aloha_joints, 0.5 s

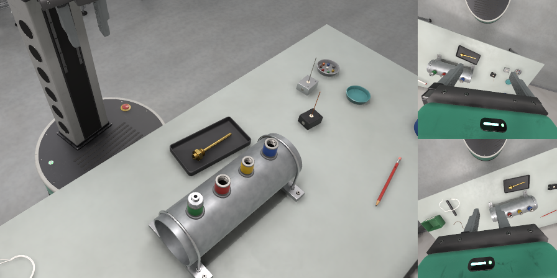R joints 136 50 -120 105 -58 90 -115, 525 -275 425, -4 5 -100, 30 95 4, 38. L joints 118 30 -89 104 -63 98 -104, 495 81 455, 0 0 -100, 0 100 0, 110. Torso joints 699. Camera 970 -554 789, -37 51 -78, 77 63 4
[2.055, 0.522, -1.557, 1.818, -1.102, 1.711, -1.810, 1.00, 2.366, 0.877, -2.089, 1.838, -1.013, 1.562, -2.011, 0.34, 0.699]

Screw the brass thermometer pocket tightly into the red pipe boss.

[2.055, 0.523, -1.557, 1.819, -1.102, 1.710, -1.810, 1.00, 2.260, 0.756, -2.123, 1.785, -0.968, 1.370, -1.640, 0.34, 0.699]
